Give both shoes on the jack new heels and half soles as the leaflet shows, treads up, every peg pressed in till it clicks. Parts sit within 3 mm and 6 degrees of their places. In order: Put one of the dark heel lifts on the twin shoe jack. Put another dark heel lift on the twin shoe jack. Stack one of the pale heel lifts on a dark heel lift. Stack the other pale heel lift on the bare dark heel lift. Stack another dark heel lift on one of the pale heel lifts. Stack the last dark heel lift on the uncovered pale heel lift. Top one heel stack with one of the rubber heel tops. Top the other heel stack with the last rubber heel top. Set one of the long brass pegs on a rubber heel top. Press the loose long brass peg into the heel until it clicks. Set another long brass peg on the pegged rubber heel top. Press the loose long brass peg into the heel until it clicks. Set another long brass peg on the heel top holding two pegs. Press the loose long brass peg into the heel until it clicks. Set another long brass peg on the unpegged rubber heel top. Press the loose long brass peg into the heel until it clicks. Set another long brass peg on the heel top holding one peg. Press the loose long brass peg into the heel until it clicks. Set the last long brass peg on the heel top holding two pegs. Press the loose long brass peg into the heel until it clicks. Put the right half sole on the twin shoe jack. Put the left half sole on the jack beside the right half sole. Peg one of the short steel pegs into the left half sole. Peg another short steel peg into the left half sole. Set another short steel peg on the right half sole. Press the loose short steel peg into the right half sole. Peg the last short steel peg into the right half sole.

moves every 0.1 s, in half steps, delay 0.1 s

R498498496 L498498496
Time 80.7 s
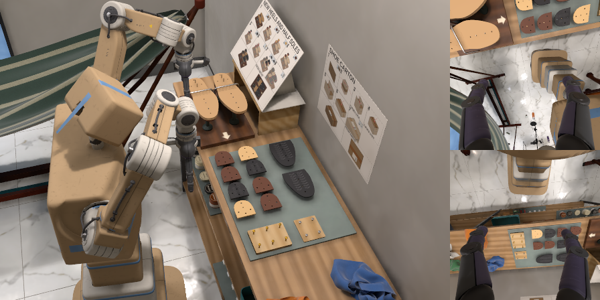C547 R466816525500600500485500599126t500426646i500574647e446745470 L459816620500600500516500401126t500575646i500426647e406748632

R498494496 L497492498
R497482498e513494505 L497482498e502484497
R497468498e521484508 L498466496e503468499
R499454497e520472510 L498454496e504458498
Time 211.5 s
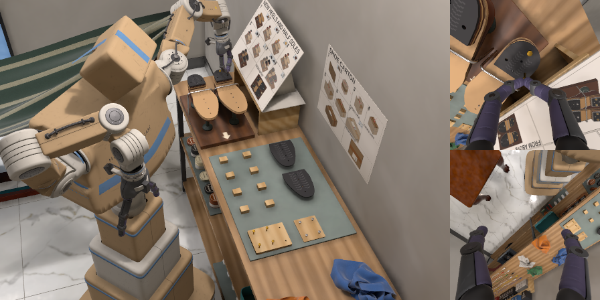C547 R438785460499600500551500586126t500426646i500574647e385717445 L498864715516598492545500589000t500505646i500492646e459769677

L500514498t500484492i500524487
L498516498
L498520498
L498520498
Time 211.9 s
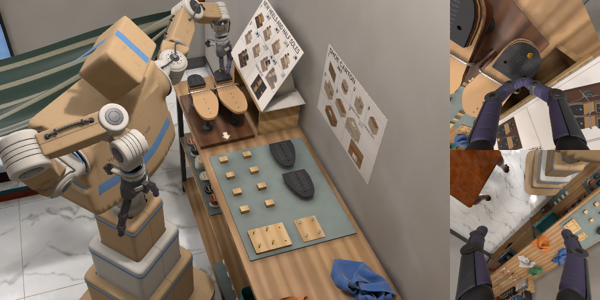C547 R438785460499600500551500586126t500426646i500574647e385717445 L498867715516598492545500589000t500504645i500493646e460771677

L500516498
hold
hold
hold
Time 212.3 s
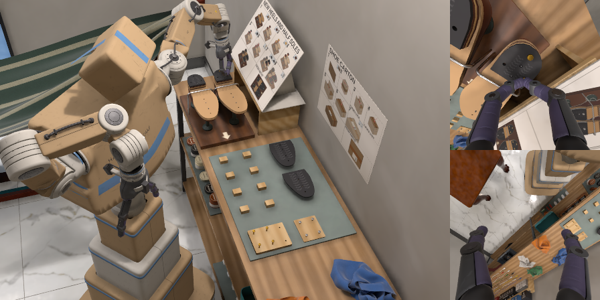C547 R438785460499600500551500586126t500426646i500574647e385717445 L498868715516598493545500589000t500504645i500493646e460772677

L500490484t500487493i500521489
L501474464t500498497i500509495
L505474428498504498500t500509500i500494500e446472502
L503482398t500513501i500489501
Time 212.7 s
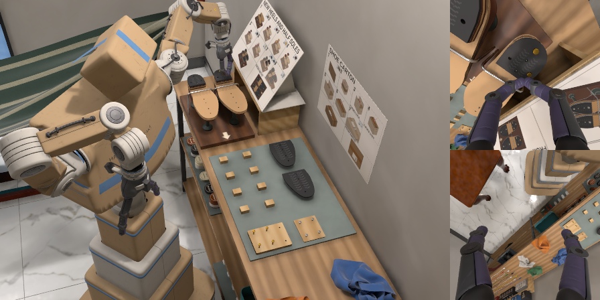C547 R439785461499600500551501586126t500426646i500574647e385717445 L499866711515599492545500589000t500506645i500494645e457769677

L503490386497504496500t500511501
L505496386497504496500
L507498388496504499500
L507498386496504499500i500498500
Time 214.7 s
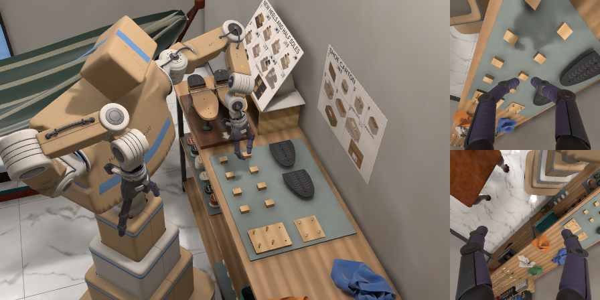C547 R439785460499600500551500586126t500426646i500574647e384717445 L516875597520597485558500581019t500518646i500482647e498784659

L525520397497504496500
L525520399497504496500
L525520397498504498500
L525520397498506498500
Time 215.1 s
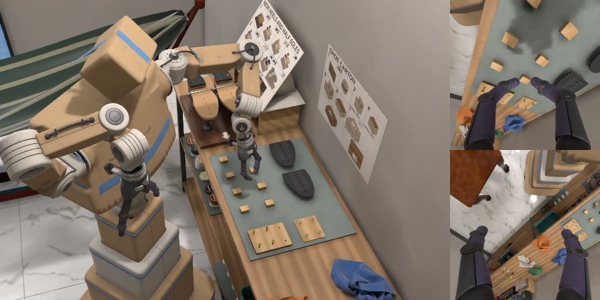C547 R439785460499600500551500586126t500426646i500574647e384717445 L522880575521596484560500580019t500518646i500482647e513790638

L525518397
L525518397499504496500
L525518399499504496500
L525520399497504496500e504514404
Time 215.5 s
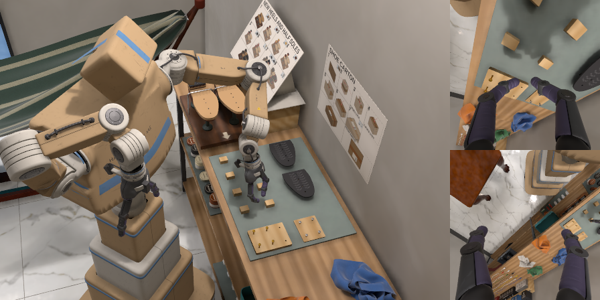C547 R438785460499600500551500586126t500426646i500574647e384717445 L528885553522596483563500578019t500518646i500482647e519795617

L526520401497504496500
L525520399497504496500
L525520399497504496500
L526518403497504496500
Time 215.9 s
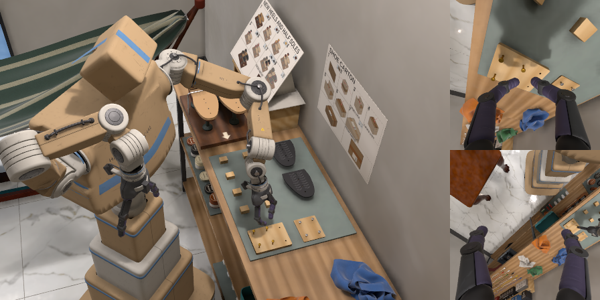C547 R438785460499600500551500586126t500426646i500574647e384716445 L533890531522596481565500576019t500518646i500482647e519798596

L518512433
L511504464498502498500
L505500491
hold
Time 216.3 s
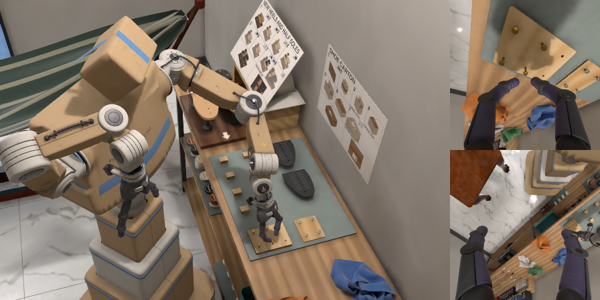C547 R438785460499600500551500586126t500426646i500574647e384716445 L537893518523595480566500575019t500518646i500482647e515801581

hold
hold
hold
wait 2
L499498504
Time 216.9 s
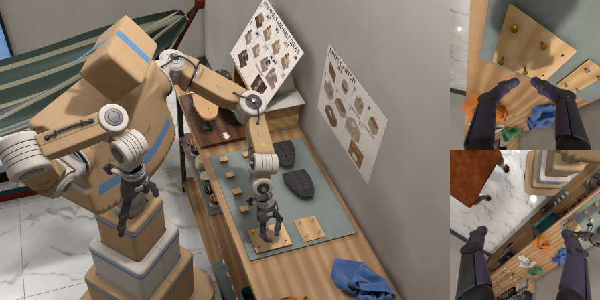C547 R438785460499600500551500586126t500426646i500574647e384716445 L537893518523595479566500575019t500518646i500482647e514801581

hold
L499498504
hold
L498496502
L498502502
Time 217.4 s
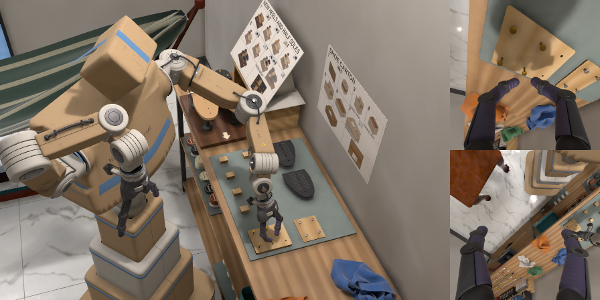C547 R438785460499600500551500586126t500426646i500574647e384716445 L537893519523595479566500575019t500518646i500482647e515801582

L498514502
L498524502
L498524502
L498516502500500498500
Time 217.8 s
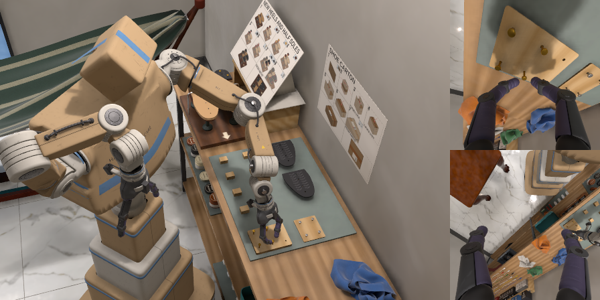C547 R438785460499600500551500586126t500426646i500574647e384716445 L537897519523595479566500575019t500518646i500482647e514803581

hold
hold
hold
L498498500t500495500i500505500
hold
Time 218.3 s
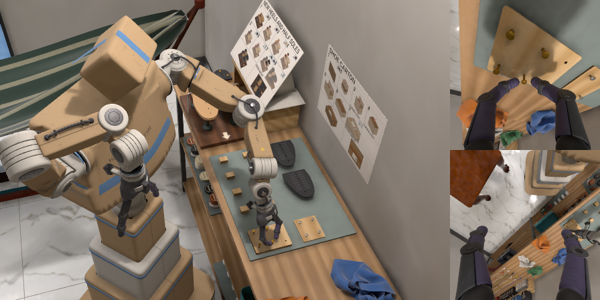C547 R438785460499600500551500586126t500426646i500574647e384716445 L537899519524595479566500575019t500518646i500483647e513804581

L498498500t500495500i500505500
Lt500495500i500505500
Lt500495500i500505500
Lt500499500i500502500
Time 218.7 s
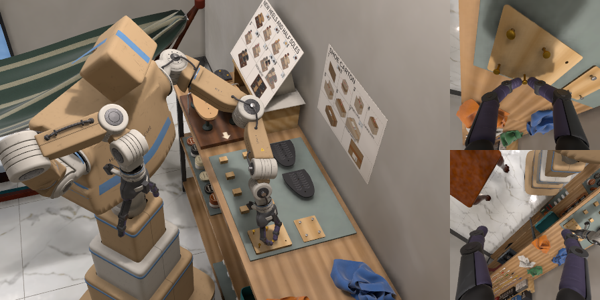C547 R438785460499600500551500586126t500426646i500574647e384716445 L537899519524595479566500575008t500512646i500488647e513804580

Lt500497498i500507497
hold
Lt500495498i500508497
hold
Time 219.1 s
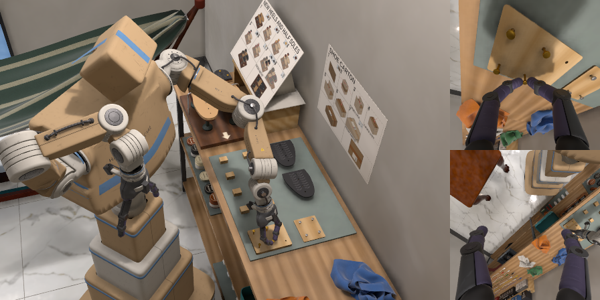C547 R438785460499600500551500586126t500426646i500574647e384716445 L537899519524595479566500575006t500512646i500489647e513804580

hold
hold
hold
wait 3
L498496502
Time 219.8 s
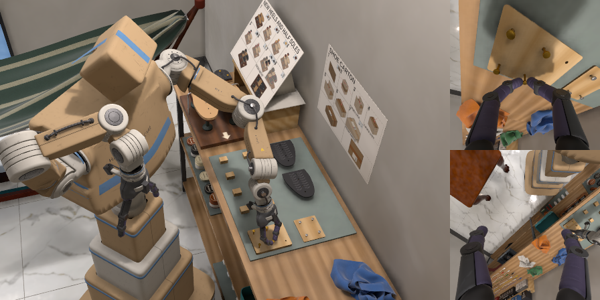C547 R438785460499600500551500586126t500426646i500574647e384716445 L537899519524595479566500575006t500511646i500489647e513804580

L498492502
L498480502
L498458502
L493446521
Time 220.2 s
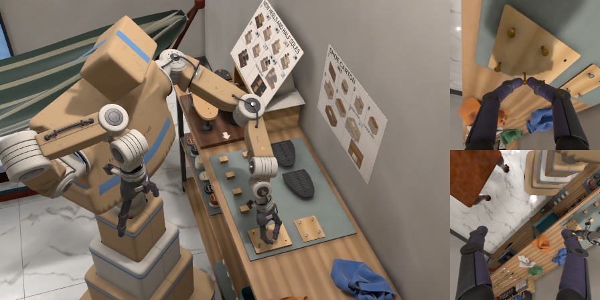C547 R438785460499600500551500586126t500426646i500574647e384716445 L537896519524595479566500575006t500511646i500489647e513803581

L484450555e529468556
L476458584
L471466600
L469470606
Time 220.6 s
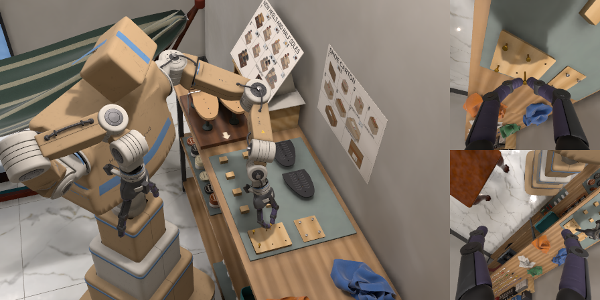C547 R438785460499600500551500586126t500426646i500574647e384717445 L534887531524595479566500575006t500511646i500489647e519797592

L468474610
L469474606
L469474606
L468474608
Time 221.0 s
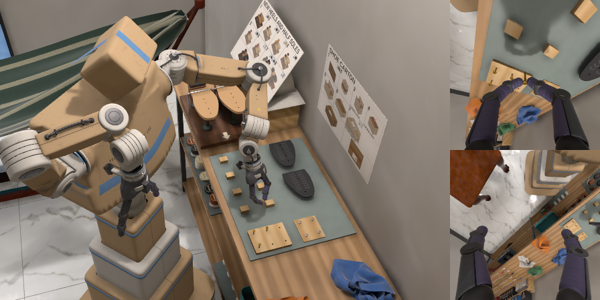C547 R438785460499600500551500586126t500426646i500574647e384717445 L528881553524595479566500575006t500511646i500489647e520794614

L468476608
L468474610
L468474608
L469474606
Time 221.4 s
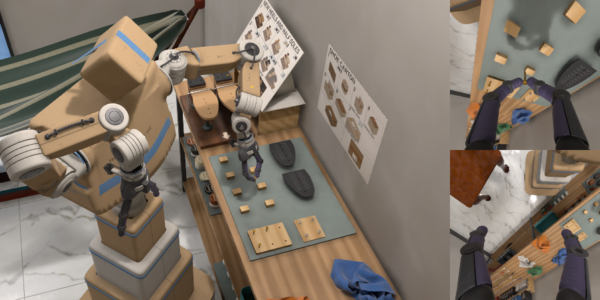C547 R438785460499600500551500586126t500426646i500574647e384717445 L522876576524595479566500575006t500511646i500489647e514790637

L469474604
L469472602
L469472604
L471474601
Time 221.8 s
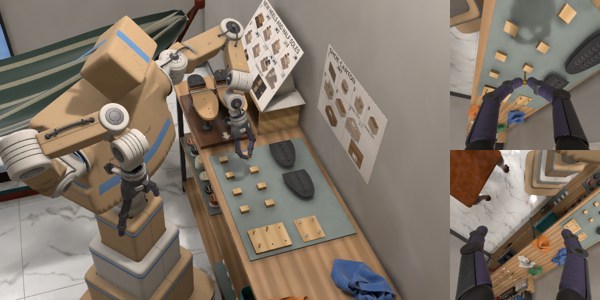C547 R439785460499600500551500586126t500426646i500574647e384717445 L516870598524595479566500575006t500511646i500489647e497783660

L469474604e373464568
L469472606e368468552
L469472606e368470536
L469474606e374474521
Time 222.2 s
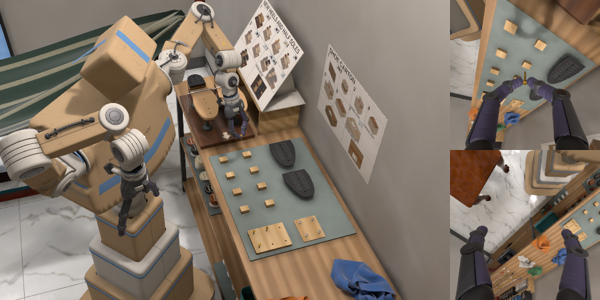C547 R438785460499600500551500586126t500426646i500574647e384717445 L510865620523595479567500575006t500511646i500489647e470775675

L469476606e388476507
L471480605e405476498
L473484605e422478494
L474488607e438482491
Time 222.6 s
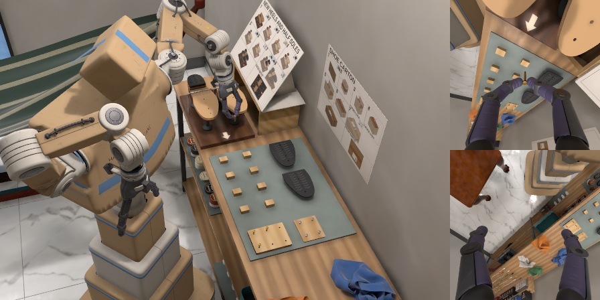C547 R438785460499600500551500586126t500426646i500574647e385717445 L504861643523595479566500575006t500511646i500489647e445770677

L472492609502500500500e454484491
L472494609e471486492
L474496609e487490496
L476496607
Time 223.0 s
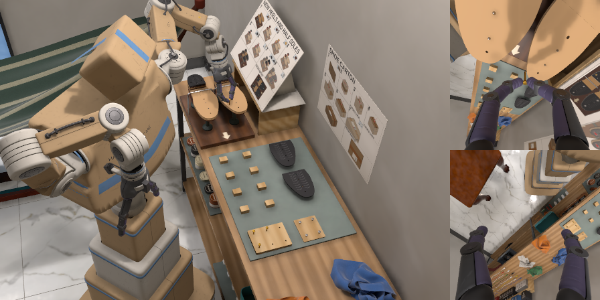C547 R438785461499600500551500586126t500426646i500574647e385717445 L499860666523595479567500575006t500511646i500489647e435766676

L474498609
L474498607
L474496609
L476496607
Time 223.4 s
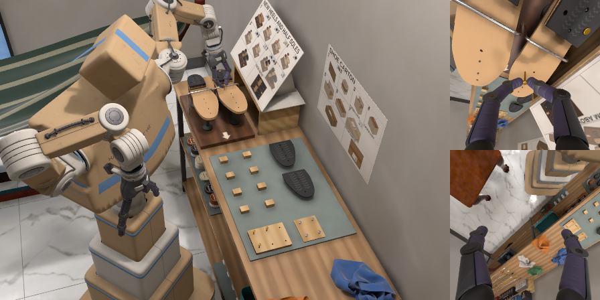C547 R438785460499600500551500586126t500426646i500574647e385716444 L494860689523595478567501575006t500511646i500489647e436764676

L476498607
L478500592
L484502557
L490500528
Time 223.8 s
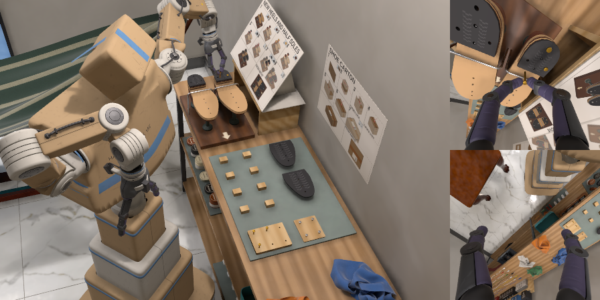C547 R438785461500600500551500586126t500426646i500574647e385716444 L489860709523595478567501575006t500511646i500489647e447766677

hold
L498498500502500502500
hold
hold
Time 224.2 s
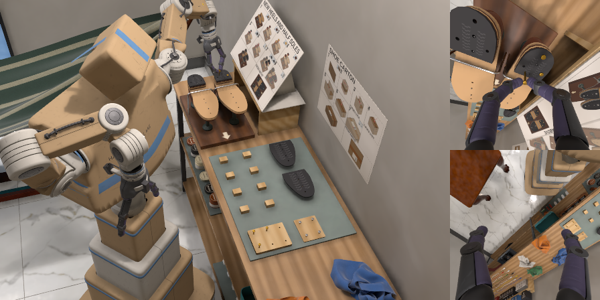C547 R438785460499600500551500586126t500426646i500574647e385717444 L489861711523595479567500575006t500511646i500489647e450768677

hold
hold
L497496494
hold
hold
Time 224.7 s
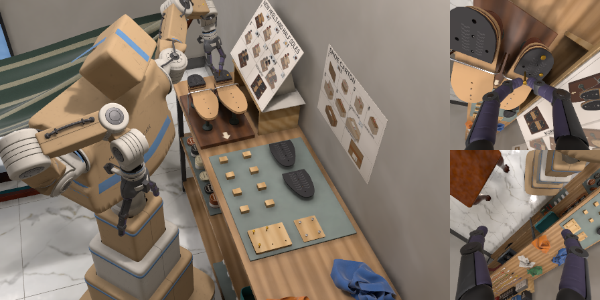C547 R438785461499600500551500586126t500426646i500574647e385716444 L489861711523595479566500575006t500511646i500489647e450768677

hold
hold
L496500499
L492502501
L490504501
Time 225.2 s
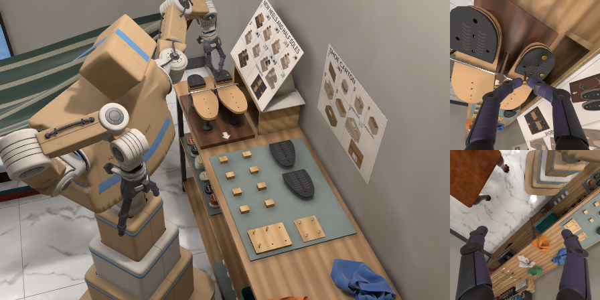C547 R438785460499600500551500586126t500426646i500574647e385716444 L488861711523595479566500575006t500511646i500489647e449768677

L492504501
L494504501
L498504500
L498504498
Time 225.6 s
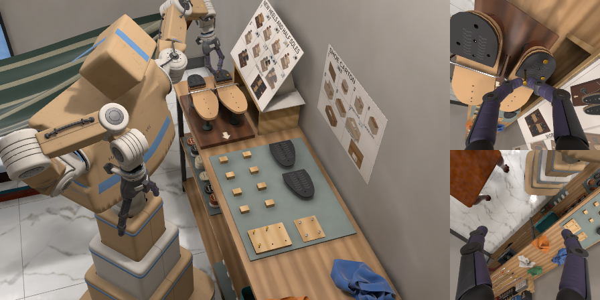C547 R438785460499600500551500586126t500426646i500574647e385716444 L487863712523595479566500575006t500511646i500489647e449769677

L498506498
L496504499
L498504500
L498504500
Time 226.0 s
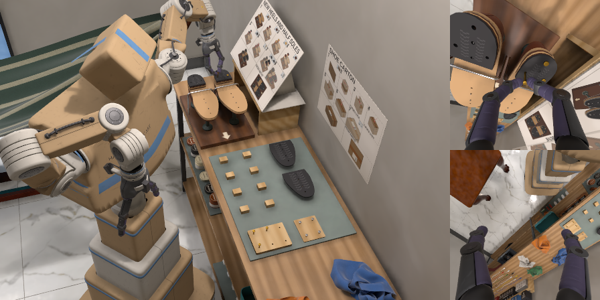C547 R438785460499600500551500586126t500426646i500574647e385716444 L487864712523595479566500575006t500511646i500489647e450770678

L498504498
hold
hold
hold
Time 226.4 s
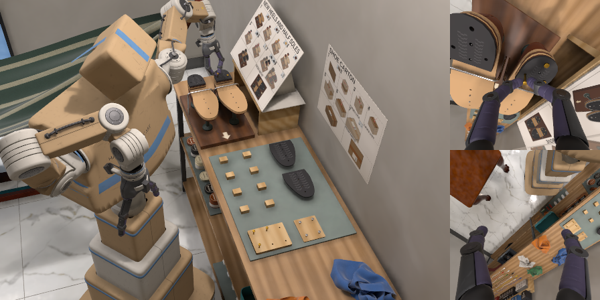C547 R438785460499600500551500586126t500426646i500574647e385716444 L487865712523595479567500575006t500511646i500489647e450771678

Lt500498499i500504498
Lt500499500i500501500
Lt500502500i500498500
Lt500504500i500496500
Lt500504500i500496500
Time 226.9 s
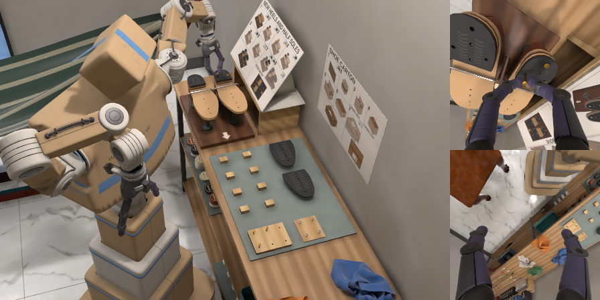C547 R438785460499600500551500586126t500426646i500574647e385716444 L487865712523595479566500575008t500512646i500488647e450771678

hold
Li500498500
hold
L500490498
L500478500
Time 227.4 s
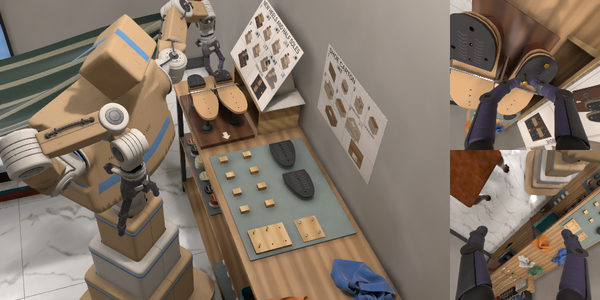C547 R438785460499600500551500586126t500426646i500574647e385716444 L487865712523595479566500575015t500516646i500484647e450771678

L498474500
hold
hold
hold
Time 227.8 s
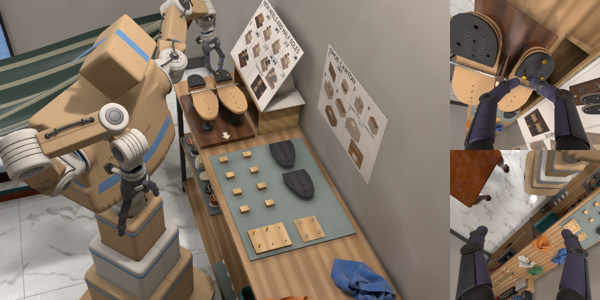C547 R438785460499600500551500586126t500426646i500574647e385716444 L487862712523595479566500575016t500516646i500484647e450768677

Lt500495500i500506500
Lt500494500
Lt500494500i500506500
Lt500494500i500506500
Lt500494500i500506500
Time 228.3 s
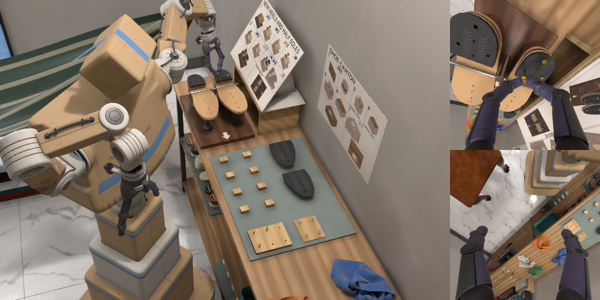C547 R438785460499600500551500586126t500426646i500574647e385716444 L487862712523595479566500575005t500511646i500489647e450769677

Lt500498499i500504498
L500496498502500500500t500493497i500511495
L501498496509500509500t500491496i500514494
L501500494517500520500t500496499i500506498
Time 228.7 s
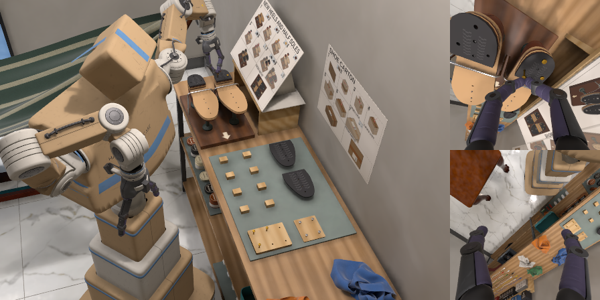C547 R438785461499600500551500586126t500426646i500574647e385716444 L487862712523595480566500575000t500507646i500493646e449768677

L501504496515500516500
L500508498
L498514500i500505498
L498518500
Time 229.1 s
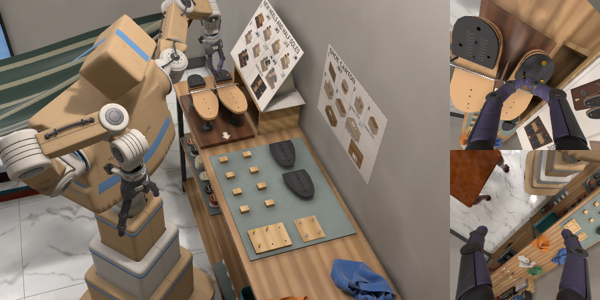C547 R438785460499600500551500586126t500426646i500574647e385716444 L488863712514598488566500575000t500507646i500494646e451766677

L500518500t500497498
L498520498i500504499
L500524498
L500524498i500502499
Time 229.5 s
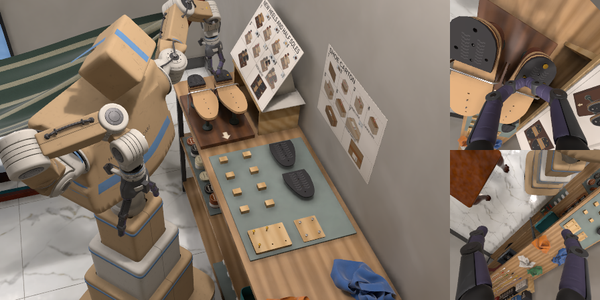C547 R438785460499600500551500586126t500426646i500574647e385716445 L487866712514598488566500575000t500508646i500495645e452768677

L500516500t500497498
Lt500494497i500505499
Lt500488495i500513495
Lt500483492i500521490
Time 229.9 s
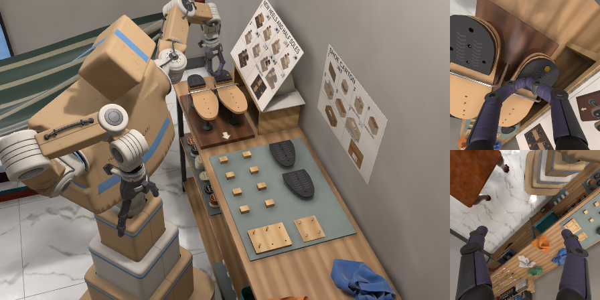C547 R438785460499600500551500586126t500426646i500574647e385716444 L487868712514598488566500575000t500507645i500496644e452770677

L500508498
L502492486t500489494i500514494
L507474467t500501499i500499500
L514472433t500510501i500489502e461476496
L520482402498500498500t500511501i500487502e451486495
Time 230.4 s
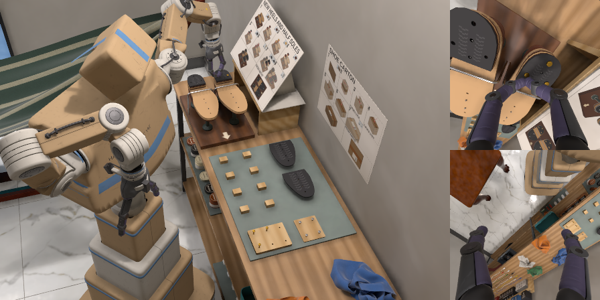C547 R439785461499600500551501586126t500426646i500574647e385716445 L488866709513598488566500575000t500507645i500495645e450767677

L521492388
L523496385497500496500
L525498385495500497500
L525498387
